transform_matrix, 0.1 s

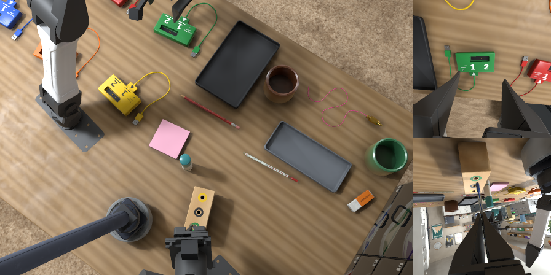R 89 -127 130, 56 60 -57, -74 68 -1, 6. L 396 295 111, 1 0 -100, -10 99 0, 75. Camera 107 -165 1002, 16 18 -97, 71 -70 -1
right matrix: -0.383 -0.736 0.559 0.089 -0.426 0.677 0.600 -0.127 -0.820 -0.008 -0.572 0.130; gripper: 0.006
left matrix: -0.995 -0.101 0.008 0.396 -0.101 0.995 -0.003 0.295 -0.007 -0.004 -1.000 0.111; gripper: 0.075

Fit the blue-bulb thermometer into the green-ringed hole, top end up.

right matrix: -0.383 -0.736 0.558 0.089 -0.423 0.677 0.602 -0.127 -0.821 -0.006 -0.571 0.127; gripper: 0.004
